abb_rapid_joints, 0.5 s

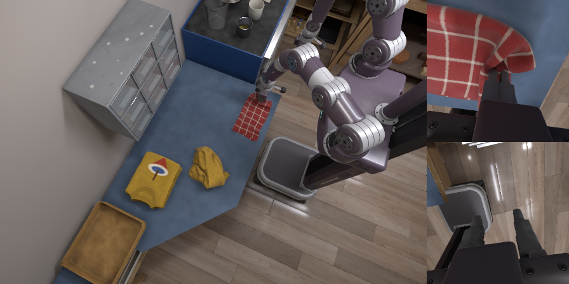R joints 30 36 33 111 -27 0 -3, 314 -336 923, 1 0 -100, 0 -100 0, 44. L joints -39 88 -8 82 0 18 39, 399 -88 791, -1 0 -100, 0 -100 0, 4. Torso joints 839. Base. Camera 369 620 1957, 14 -30 -94, -91 -42 0
T_ROB_R: MoveAbsJ [30.1,35.8,32.5,111.3,-26.8,-0.2,-3.1], vmax, fine, tool0;
T_ROB_R: g_MoveTo 43.9;
T_ROB_L: MoveAbsJ [-39.2,87.5,-7.6,82.2,0.5,18.1,38.8], vmax, fine, tool0;
T_ROB_L: g_MoveTo 4.3;
Set_torso [839.1];
Set_base [0.0,0.0,0.0];

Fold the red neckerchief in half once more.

T_ROB_R: MoveAbsJ [30.0,35.8,32.5,111.3,-26.8,-0.2,-3.1], vmax, fine, tool0;
T_ROB_L: MoveAbsJ [-39.2,90.8,-7.5,78.7,0.4,18.2,38.8], vmax, fine, tool0;
T_ROB_L: g_MoveTo 7.2;
